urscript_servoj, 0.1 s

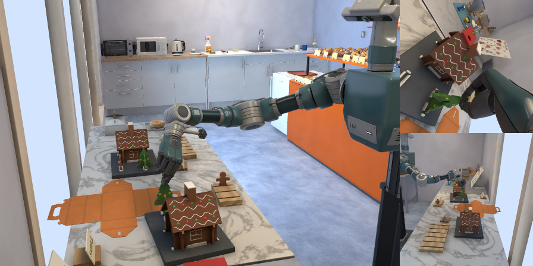R joints 61 35 -50 70 91 -66 -80, 685 -122 145, 43 7 -90, -4 100 5, 0, tips 15 38 124, 16 54 126, 6 45 63, -10 43 56, -22 42 51. Torso joints 748. Base. Camera 817 967 630, -21 -93 -29, -97 23 -2
servoj([1.0710, 0.6082, -0.8755, 1.2169, 1.5852, -1.1465, -1.4045])
rq_move(255)
set_thumb([0.015, 0.038, 0.124])
set_index([0.016, 0.054, 0.126])
set_middle([0.006, 0.045, 0.063])
set_ring([-0.010, 0.043, 0.056])
set_little([-0.022, 0.042, 0.051])
set_torso([0.748])
set_base([0.000, 0.000, 0.0000])

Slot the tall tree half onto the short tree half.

servoj([1.0616, 0.6060, -0.8748, 1.2125, 1.5833, -1.1396, -1.4133])
set_thumb([0.017, 0.048, 0.120])
set_index([0.018, 0.043, 0.121])
set_ring([-0.011, 0.044, 0.055])
set_little([-0.021, 0.041, 0.051])
